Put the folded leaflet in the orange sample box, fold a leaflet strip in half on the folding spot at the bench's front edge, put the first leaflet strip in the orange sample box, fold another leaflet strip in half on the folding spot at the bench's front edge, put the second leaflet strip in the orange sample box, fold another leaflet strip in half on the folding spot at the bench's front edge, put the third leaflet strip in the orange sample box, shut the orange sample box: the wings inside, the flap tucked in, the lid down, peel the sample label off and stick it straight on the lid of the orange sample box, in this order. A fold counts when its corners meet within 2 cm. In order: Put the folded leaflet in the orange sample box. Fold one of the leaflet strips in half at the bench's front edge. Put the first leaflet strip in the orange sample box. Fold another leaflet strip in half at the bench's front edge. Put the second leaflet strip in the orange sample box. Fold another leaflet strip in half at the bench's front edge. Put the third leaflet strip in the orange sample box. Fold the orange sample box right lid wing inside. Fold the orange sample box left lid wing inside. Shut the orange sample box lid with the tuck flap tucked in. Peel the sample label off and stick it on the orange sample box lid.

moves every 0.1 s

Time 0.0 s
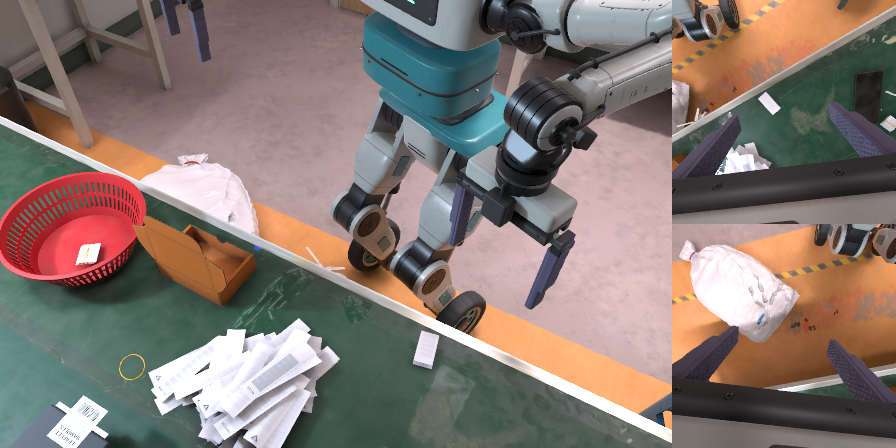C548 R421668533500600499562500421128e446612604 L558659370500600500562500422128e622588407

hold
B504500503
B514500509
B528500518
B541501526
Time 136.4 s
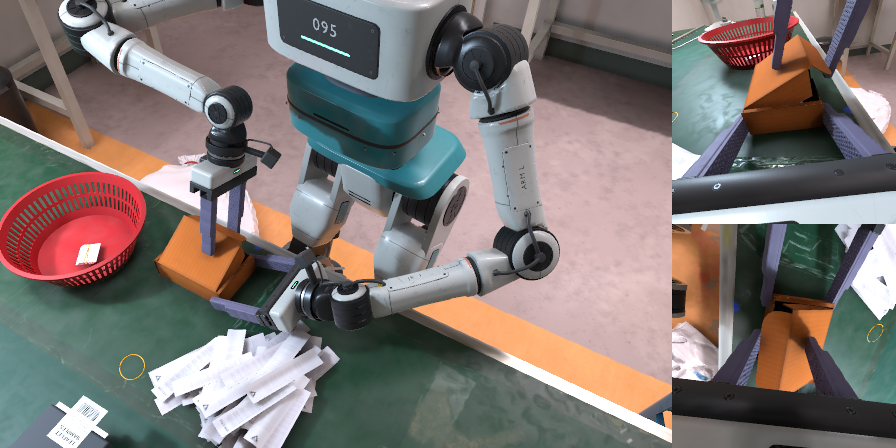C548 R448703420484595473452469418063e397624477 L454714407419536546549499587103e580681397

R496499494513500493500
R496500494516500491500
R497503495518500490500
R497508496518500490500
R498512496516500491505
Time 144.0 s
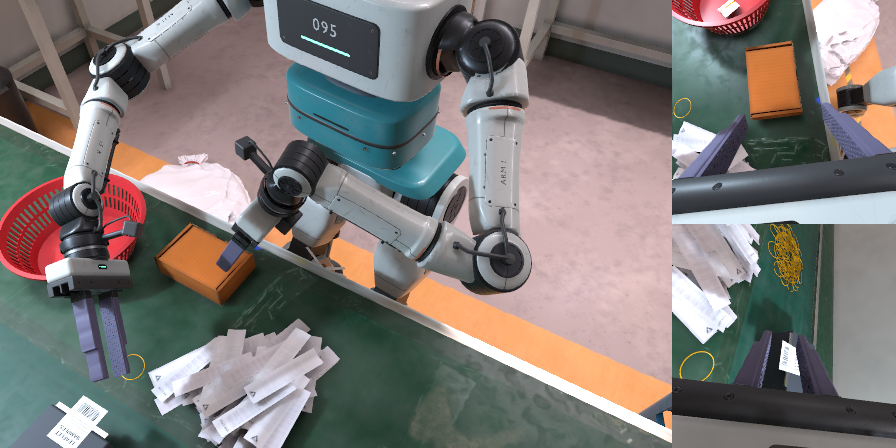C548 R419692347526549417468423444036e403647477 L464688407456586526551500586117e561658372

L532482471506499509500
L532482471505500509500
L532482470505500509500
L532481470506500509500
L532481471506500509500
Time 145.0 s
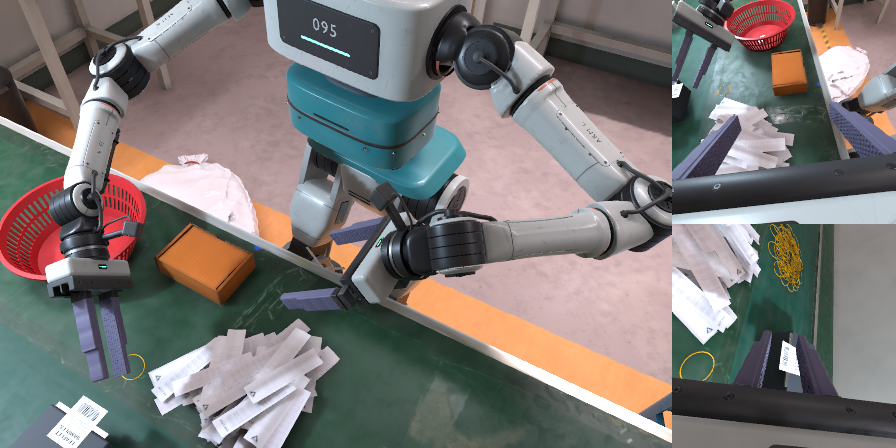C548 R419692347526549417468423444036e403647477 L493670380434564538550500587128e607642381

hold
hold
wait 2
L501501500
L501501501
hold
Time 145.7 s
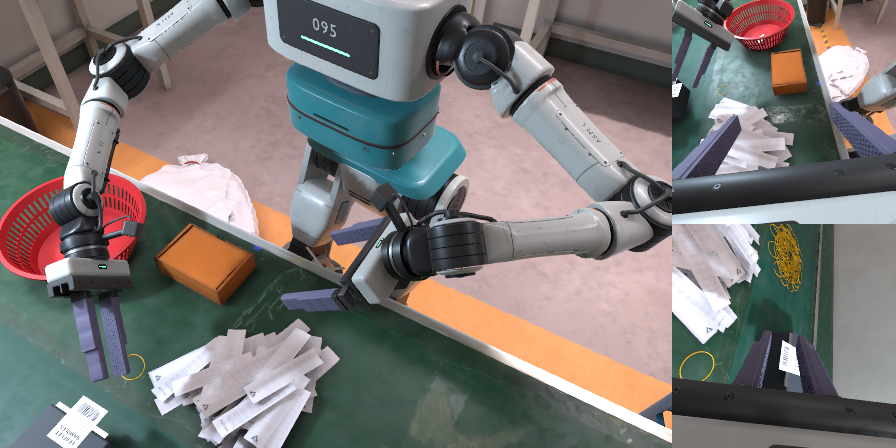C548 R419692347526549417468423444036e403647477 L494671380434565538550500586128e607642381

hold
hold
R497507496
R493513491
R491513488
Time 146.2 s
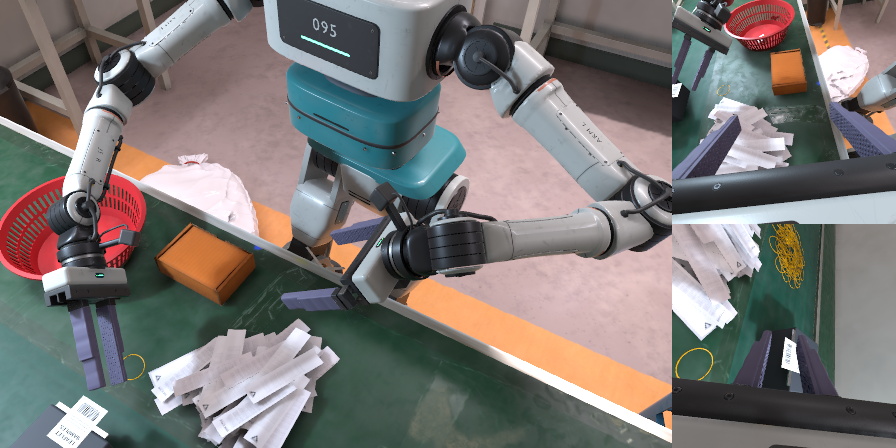C548 R417696344527550417468423444036e405649475 L494671381434565538550500587128e607642381

R491509487500501500500
R492505488
R493502488
R492500488
R494500489
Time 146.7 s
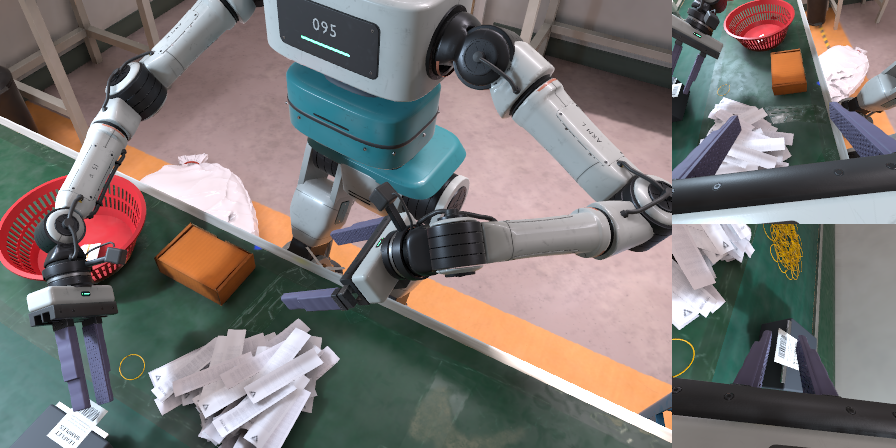C548 R413697338526550417468424444036e412650466 L494671381434565538550500587128e607642381

hold
R499499498
hold
R499500500500500500464
hold
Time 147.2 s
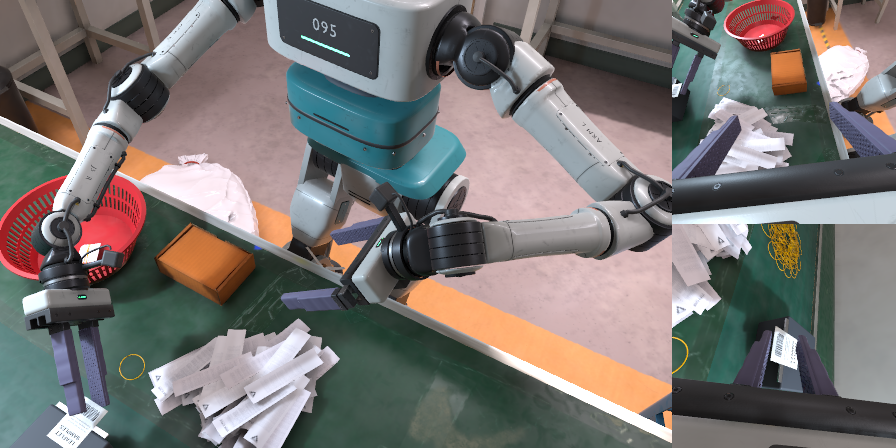C548 R412697337526550417468424444036e414650464 L494671381434565538550500587128e607642381

hold
hold
hold
hold
R500501499
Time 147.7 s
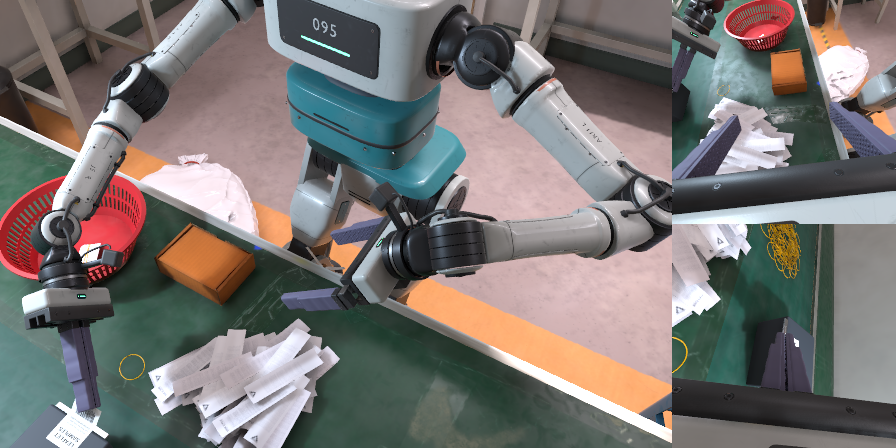C548 R412697337526549417468423444000e414650464 L494671381434565538550500587128e607642381

R499496497
R498490495
R497484493
R497482493
R497477495
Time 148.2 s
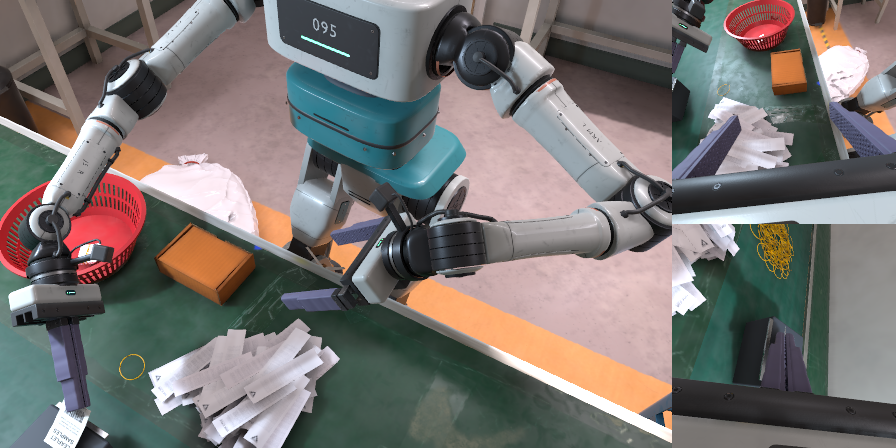C548 R411691334526550417468424444000e414646461 L494671381434565538550500587128e607642381

R497473496
R498473497
R499477498
R499486499
hold
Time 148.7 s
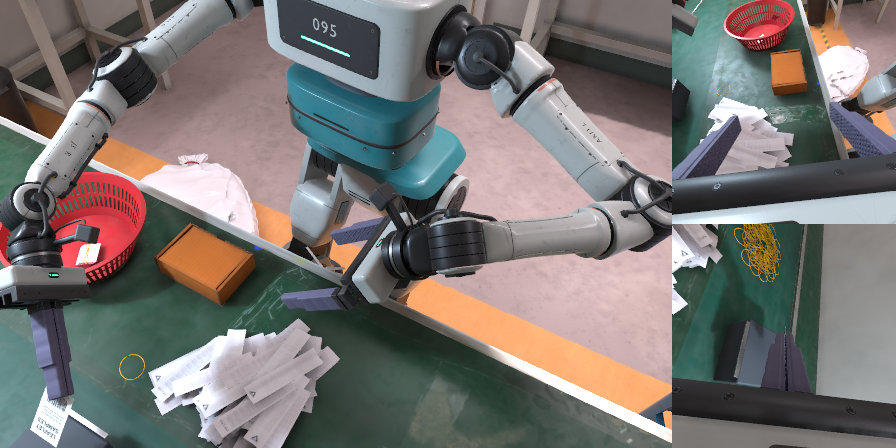C548 R410679333526550417468423444000e412640461 L494671381434565538550500587128e607642381

hold
hold
R504498511
R509495523
R512494536
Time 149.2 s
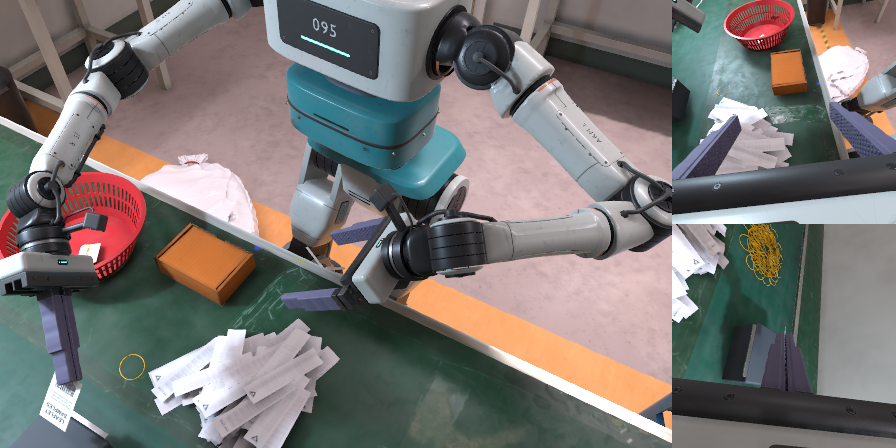C548 R413677340526550417468423444000e406640468 L494671381434565538550500586128e607642381

R516495543500500500500e468489548
R518498547e472486548
R519500547500500500500e479489544
R519500547
R519500547500500499500
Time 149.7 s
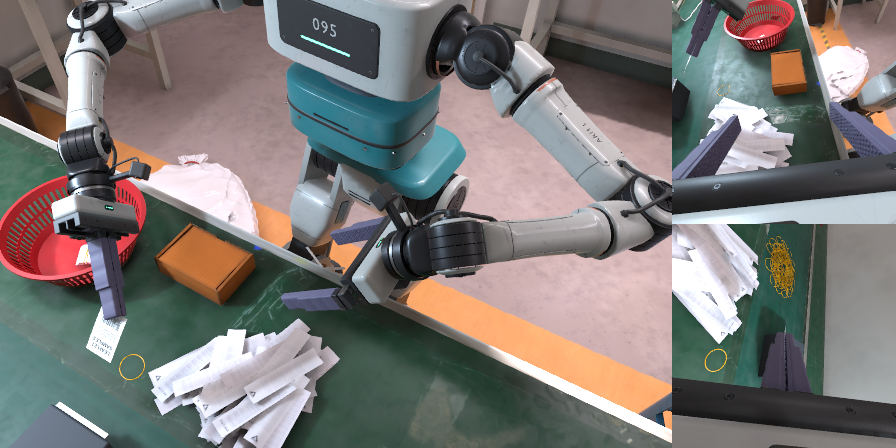C548 R422676365525549416467423445000e392634492 L494671381434565538550500586128e607642381

R518500546
R519501546501500500500
R519500546
R518500546
R517501546500500500500
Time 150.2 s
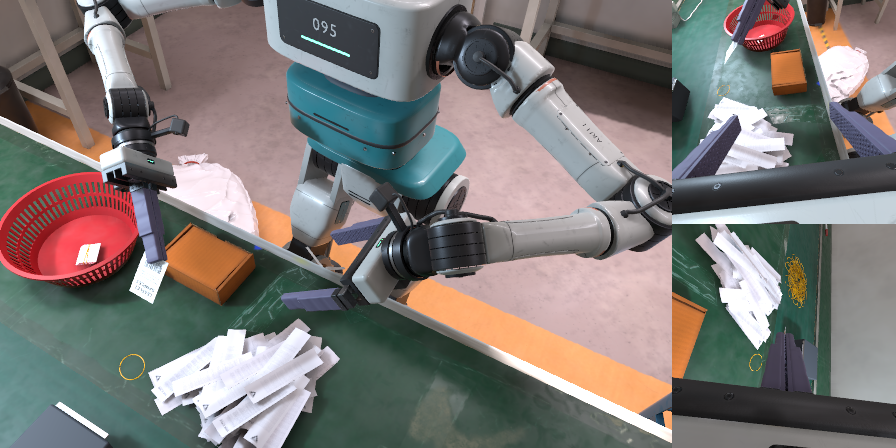C548 R433676391524549416467423445000e390635515 L494671381434564538550500586128e607642381

R518502546
R518507545
R516514543
R515522539500500500500
R514527534
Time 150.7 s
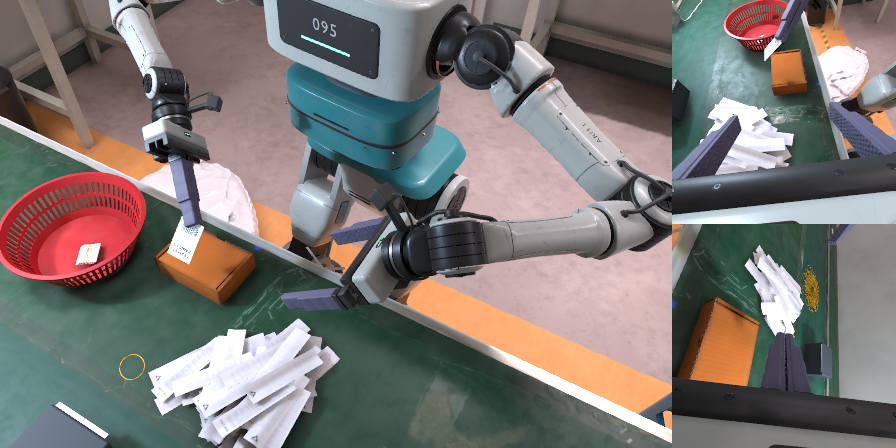C548 R442683415524549416467423445000e394636536 L494671381434565538550500586128e607642381

R510525526
R507519518
R504510510
hold
hold
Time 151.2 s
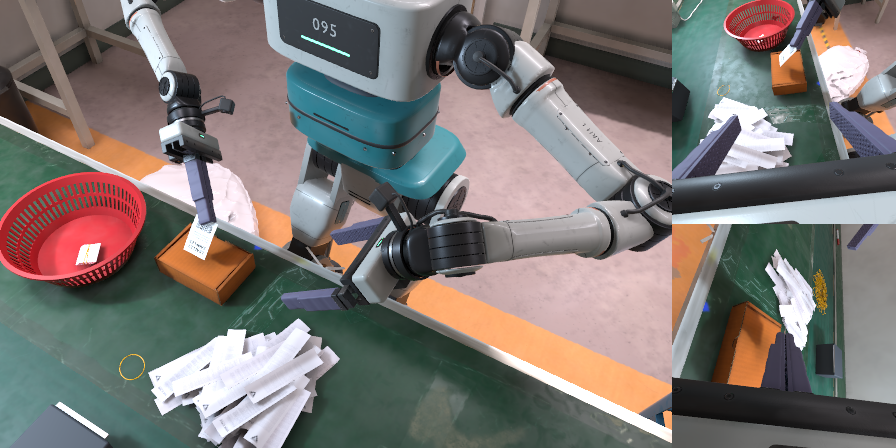C548 R445690421524549416467423445000e397637543 L494671381434565538550500587128e607642381

hold
hold
R498508495500500499500
R496515491500499499500e502515494
R498516493e504517497
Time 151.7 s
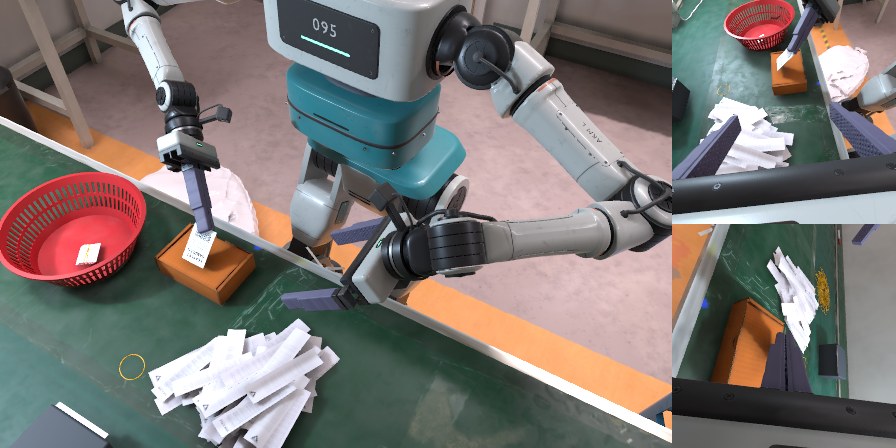C548 R444693419525549417467423445000e397640542 L494671381434565538550500587128e607642381

R500515498e505514500
R501513502e506511503
R502512505
R503511505
R503511504
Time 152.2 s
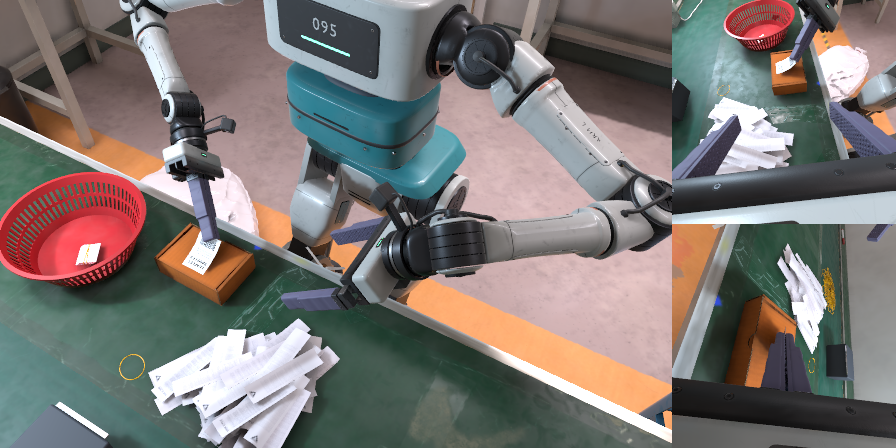C548 R445701420525549417467423445000e400646543 L494671381434565538550500587128e607642381

R502511503
R501509502e505508503
R500505500503500497500e500502498
R500502499508500495500e493494491
R499499498511500494500
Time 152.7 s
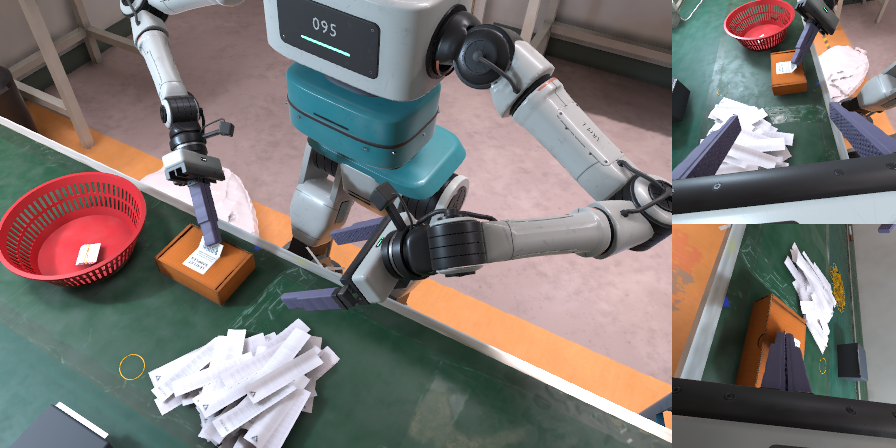C548 R445704421528554420463430439000e400647542 L494671381434565538550500587128e607641381

R499499499513500493500
R498499499513500492500
R499499499513500492500
R500499499513500492500
R500499498513500492500
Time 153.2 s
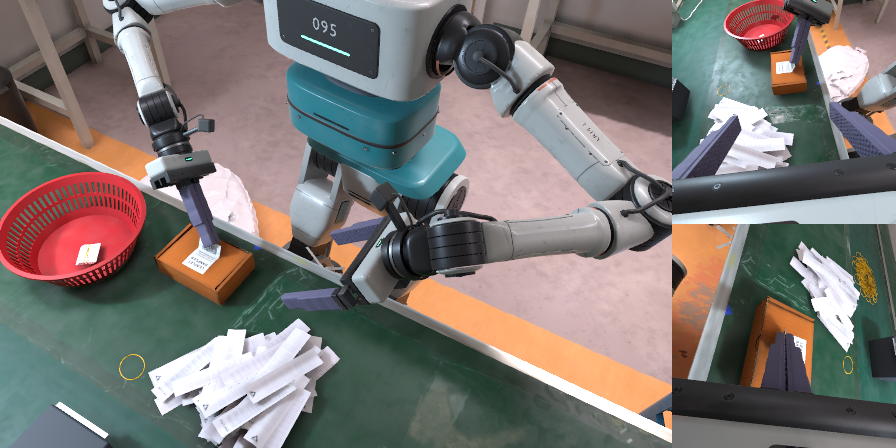C548 R444704420536567435454453425000e395642533 L494671381434565538550500587128e607641381

R500499498510500493500
R500499499507500495512
R500499500
hold
hold
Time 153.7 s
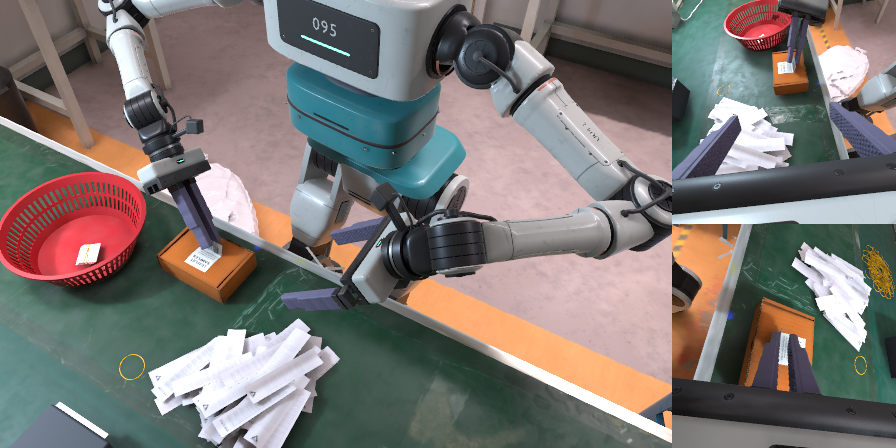C548 R444703419541570441451462421012e394642529 L494671381434565538550500587128e607641381

hold
hold
R500501500501500500500
R501501501504499497500
R501502501508500495500
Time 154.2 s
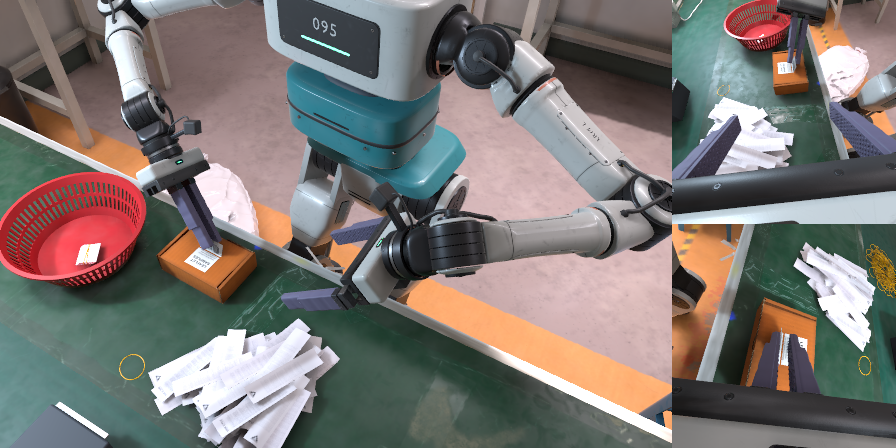C548 R444704420543571445451467419012e394643528 L494671381434565538550500587128e607641381

R501503502511500494500
R501503503513500493500e496498483
R502504503513500492500
R501505502513500492500
R502505502511500493500
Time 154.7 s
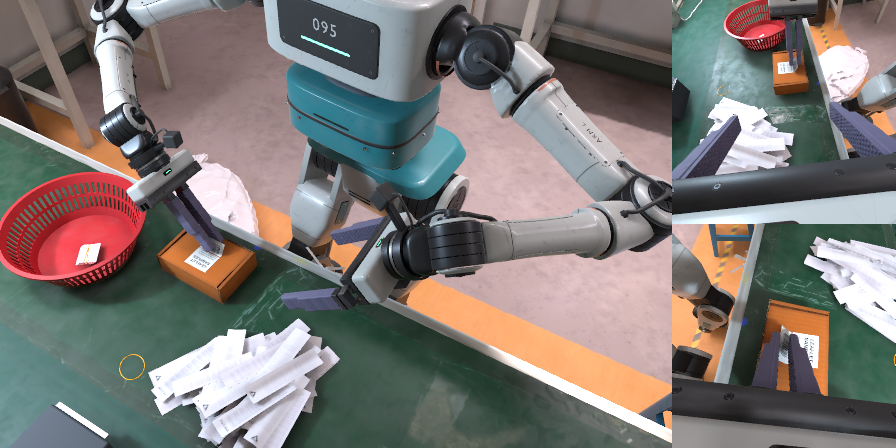C548 R445705421553576462448494415013e393643520 L494671381434565538550500587128e607642381

R501504502507500495508
R501504502504500498500
hold
hold
hold
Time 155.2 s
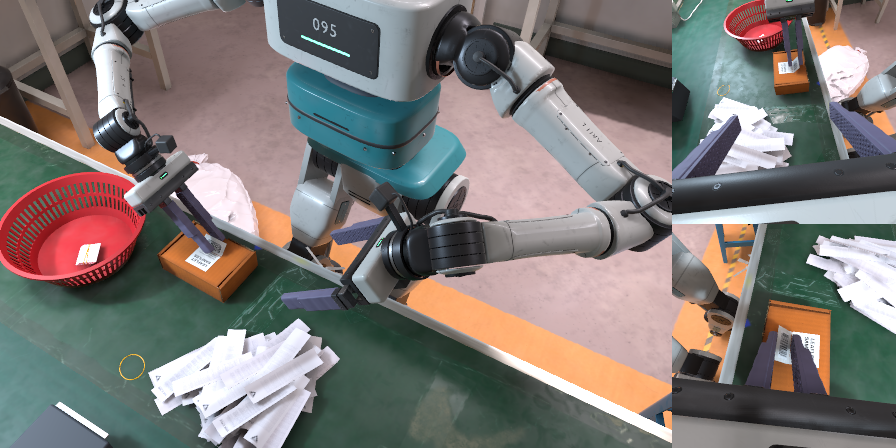C548 R445706421556576465448500415020e393644517 L494671381434565538550500587128e607642381

hold
R500502500501500500493
R498496497
R494490491
R489492482
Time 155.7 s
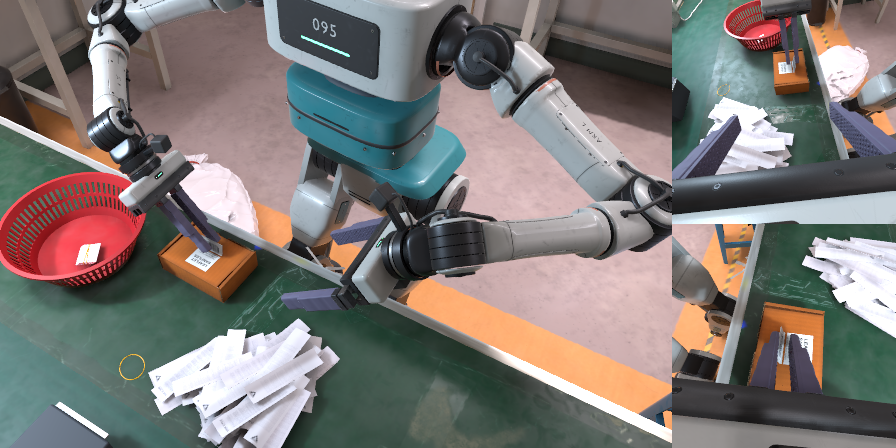C548 R443703418556576466448500415013e392643515 L494671381434565538550500587128e607642381

R486499477
R491507484
R497512494
R499509499
R499503500
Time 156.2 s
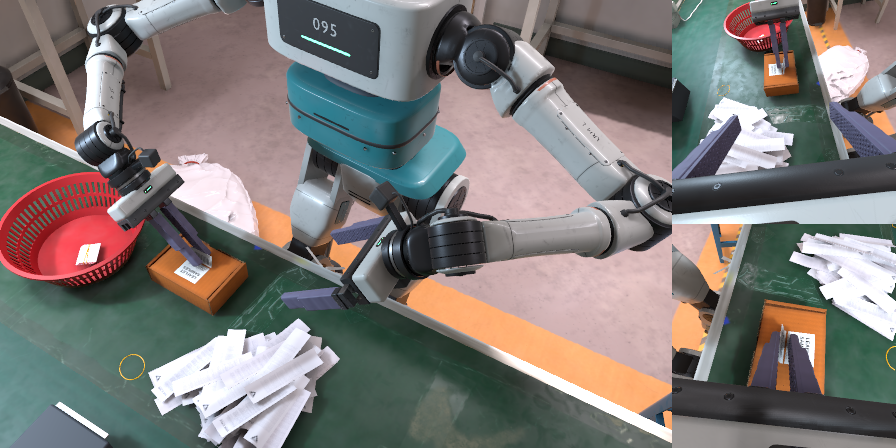C548 R440706413556576466448500415013e393645509 L494671381434565538550500587128e607642381

R499498501
R500492502500500501487
R504492507
R508497513500500500500
R510501516
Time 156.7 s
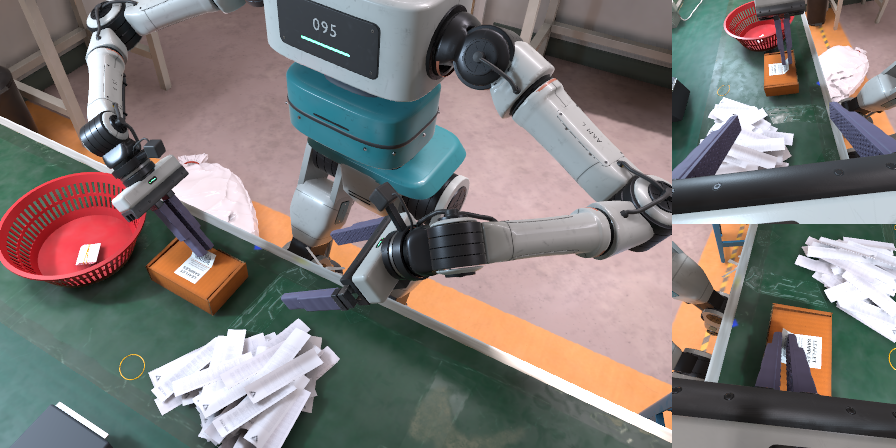C548 R442703416555576465447499415004e393644512 L494671381434565538550500587128e607642381

R510503516
R507515515
R503519508
R502518505
R502516505
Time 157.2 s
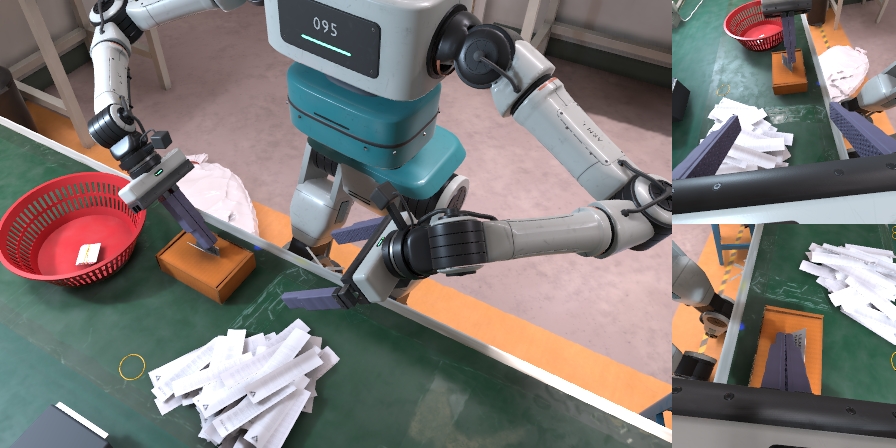C548 R444702419556574463447497415000e393644517 L494671381434565538550500587128e607642381

R502507506
R502495506503499501540
R502478505500500502540
R502462502496500503540
R503458504494500504540
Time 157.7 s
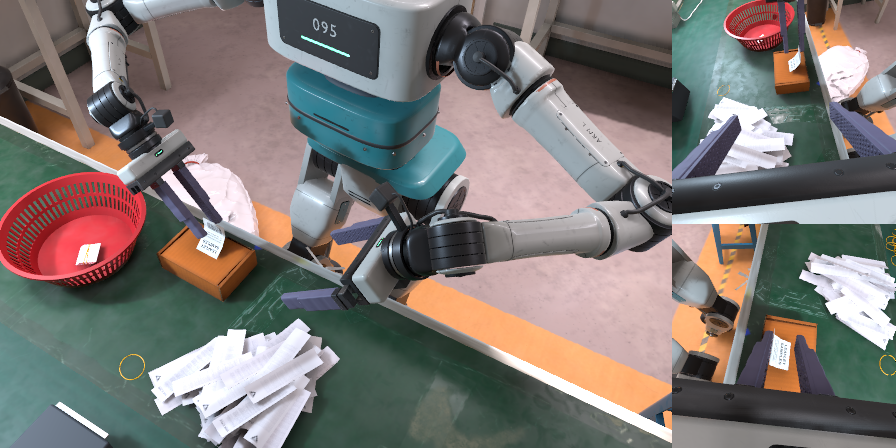C548 R445691421553576462448494415040e391640519 L494671381434565538550500586128e607642381

R503459505492500505540
R502468504493499504540
R502478503495499503500
R501489501
hold
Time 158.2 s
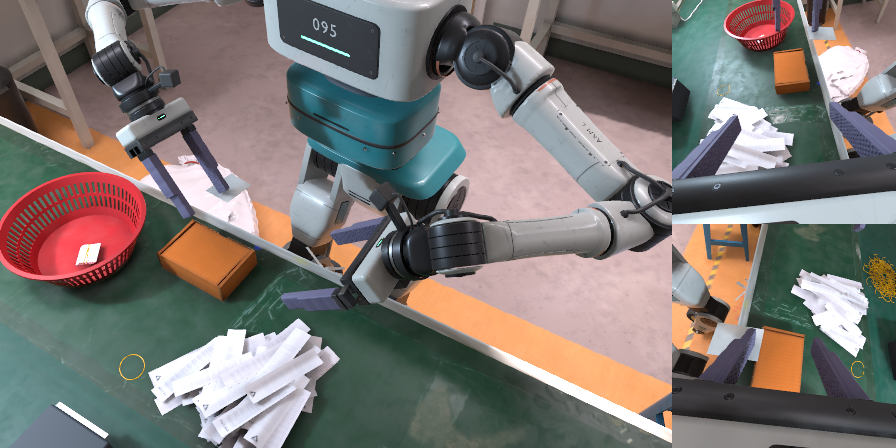C548 R446678423548575455449482416080e391634525 L494671381434565538550500587128e607642381

R501500500
hold
hold
hold
hold
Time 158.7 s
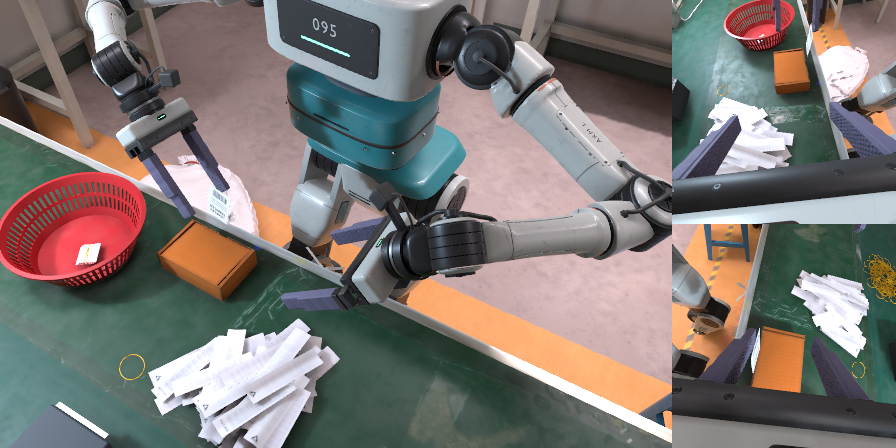C548 R446678423549575455449483416080e391634524 L494671381434565538550500587128e607642381

hold
hold
hold
hold
hold
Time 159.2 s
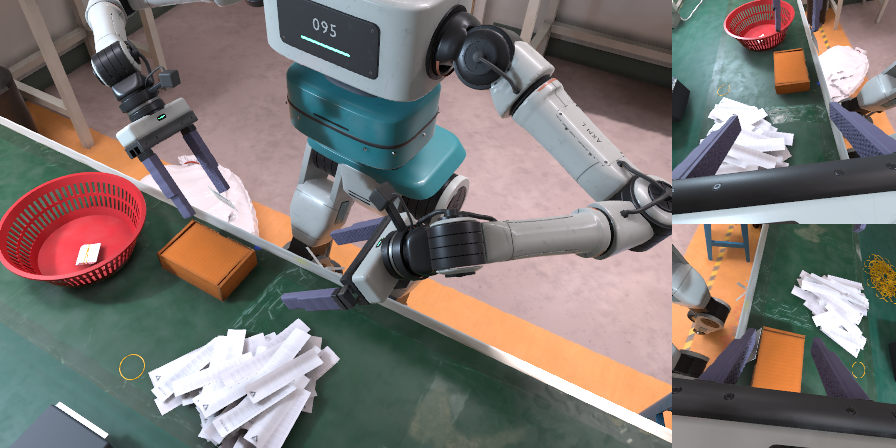C548 R446678423549575455449483416080e391634524 L494671381434565538550500587128e607642381

hold
hold
hold
hold
hold
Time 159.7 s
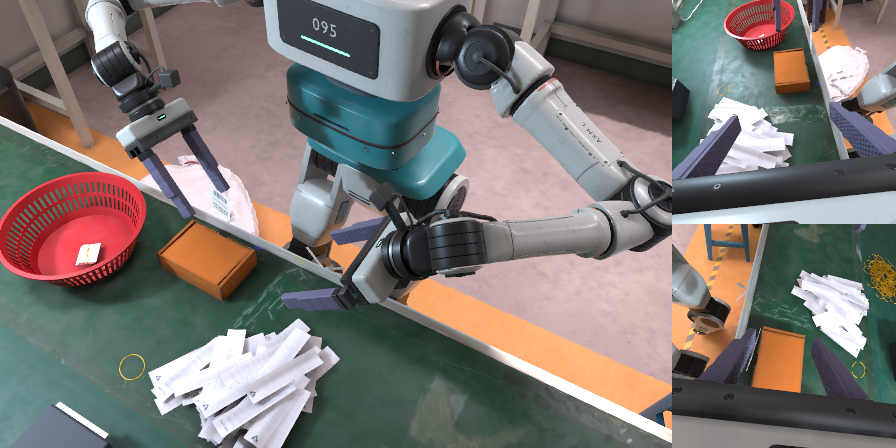C548 R446678423549575455449483416080e391634524 L494671381434565538550500587128e607642381

hold
hold
hold
hold
hold
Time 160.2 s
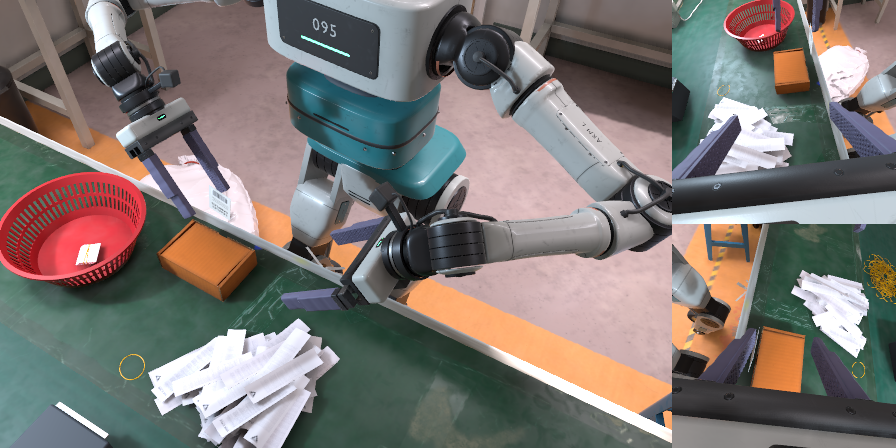C548 R446678423549575455449483416080e391634524 L494671381434565538550500587128e607642381

hold
hold
hold
hold
hold
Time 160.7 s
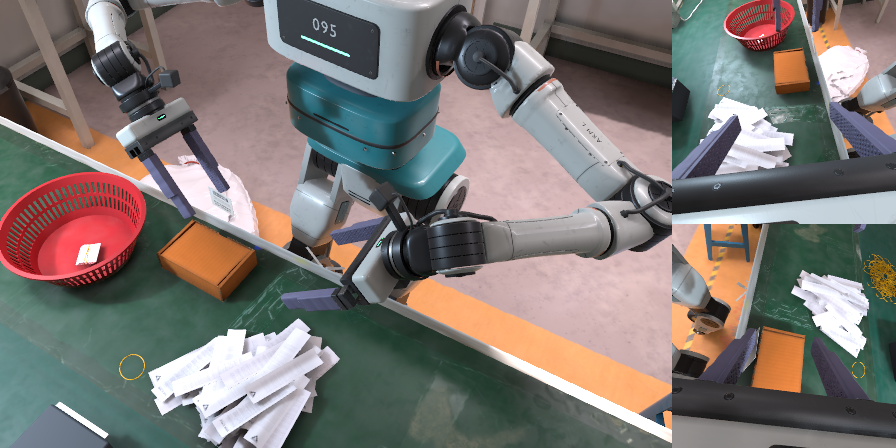C548 R446678423549575455449483416080e391634524 L494671381434565538550500587128e607642381

hold
hold
hold
hold
hold
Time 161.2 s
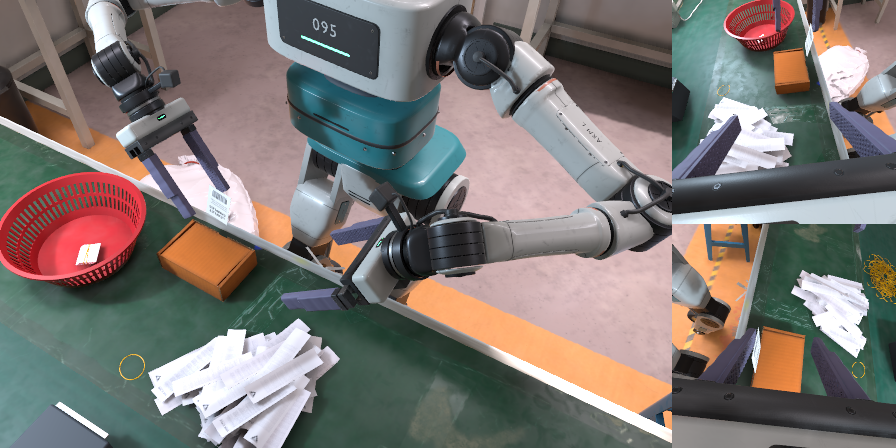C548 R446678423549575455449483416080e391634524 L494671381434565538550500587128e607642381

hold
hold
hold
hold
hold
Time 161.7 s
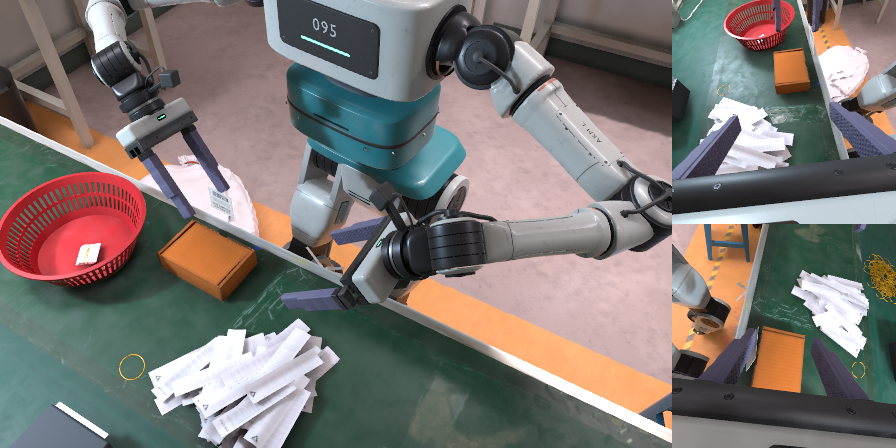C548 R446678423549575455449483416080e391634524 L494671381434565538550500587128e607642381

hold
hold
hold
hold
hold
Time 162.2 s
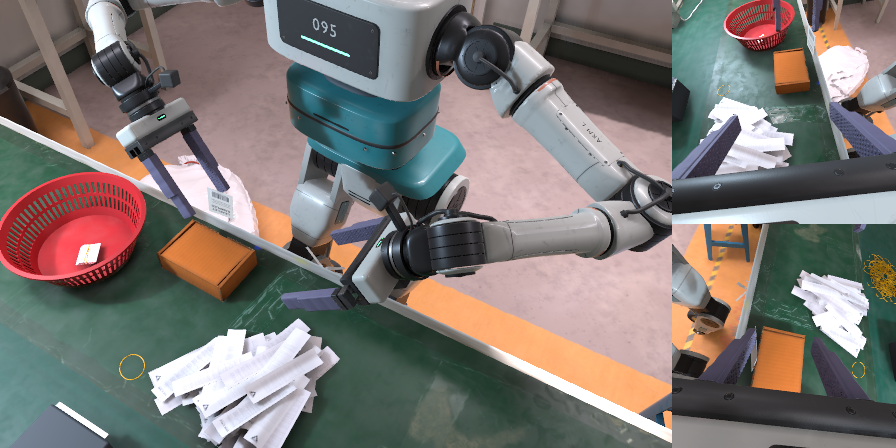C548 R446678423549575455449483416080e391634524 L494671381434565538550500587128e607642381

hold
hold
hold
hold
hold
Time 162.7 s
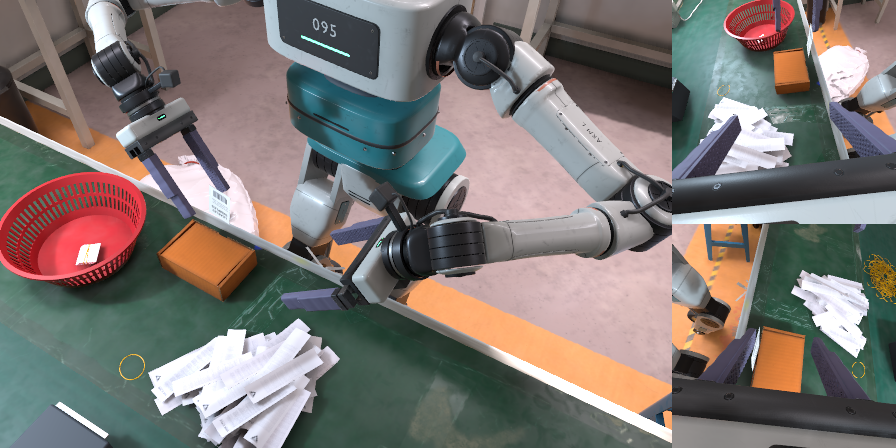C548 R446678423549575455449483416080e391634524 L494671381434565538550500587128e607642381

hold
hold
hold
hold
hold
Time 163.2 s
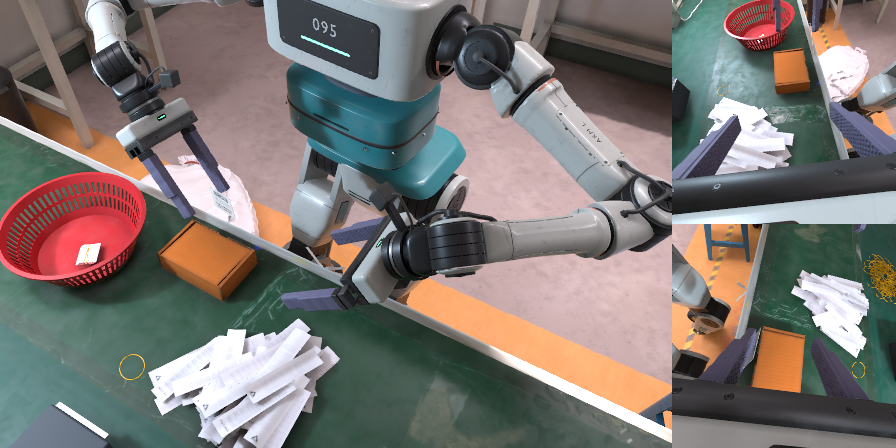C548 R446678423549575455449483416080e391634524 L494671381434565538550500587128e607642381

hold
R500500500500500500460
R500500500500500500460
R500500500500500500460
R500500500500500500460
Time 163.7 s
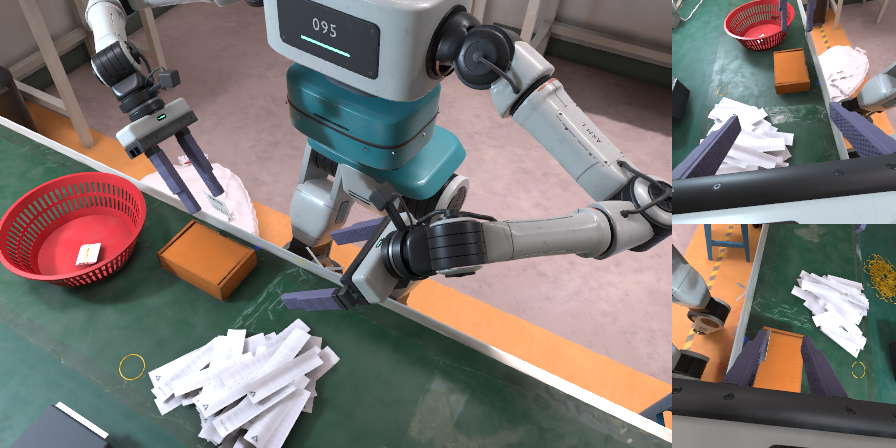C548 R446678423549575455449483416039e391634524 L494671381434565538550500587128e607642381

R500500500500500500460
R500500500500500500468
hold
hold
R499501500498500501500
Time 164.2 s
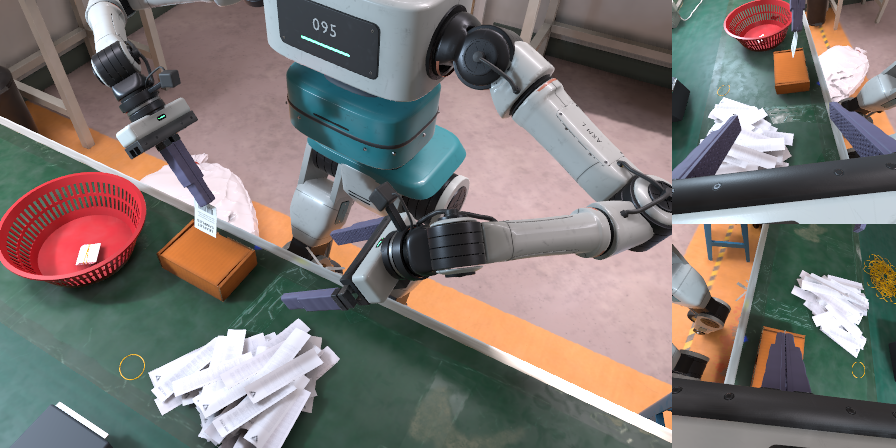C548 R446678423549575455449482416000e391634524 L494671381434565538550500587128e607642381

R499504500495500504500e500496510
R499508499491501506500
R499510499488501508500
R499511500486500509500
R498511499485500509500
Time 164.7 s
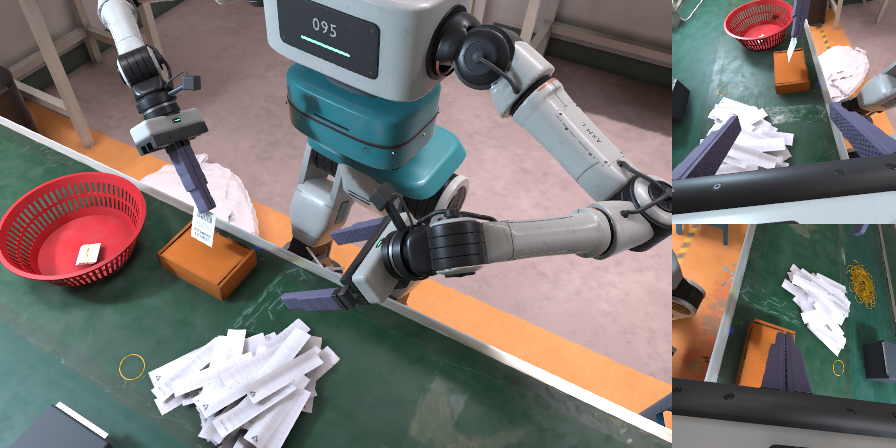C548 R445683422539570439452459422000e392633532 L494671381434565538550500586128e607642381

R498510499485501509500
R499510500485501509500
R499510500485501509500
R499510499485500510500
R499509499486500509500
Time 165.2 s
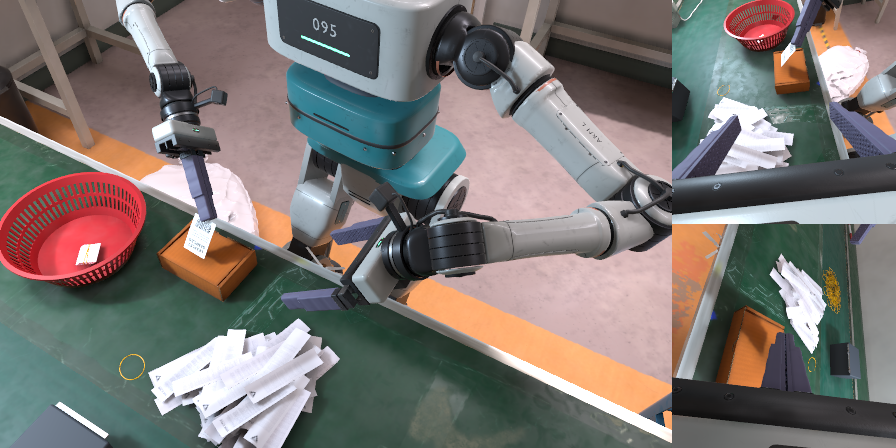C548 R445689422527555421462431439000e396636541 L494671381434565538550500587128e607642381

R499506499489500507500
R499504500493500505500
R500502500496501503500
hold
hold
